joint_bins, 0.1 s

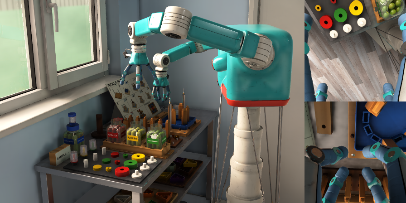R joints 42 72 -56 109 74 -79 -70, 403 -375 166, 1 -1 -100, -43 90 -1, 31, tips 0 -22 123, 22 0 123, 0 22 123, -22 0 123. L joints 106 41 -92 88 -69 79 -26, 479 104 369, 0 0 -100, 0 -100 0, 126, tips 0 73 123, 73 0 123, 0 -73 123, -73 0 123. Torso joints 493. Base. Camera 346 1711 732, 5 -96 -27, -100 -5 -1

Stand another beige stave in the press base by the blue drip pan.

137 110 127 112 125 121 147 62 128 128 128 128 128 128 128 128 128 128 128 128 128 128 128 128 128 128 128 255 128 128 128 128 128 128 128 128 128 128 128 128 128 128 128 128
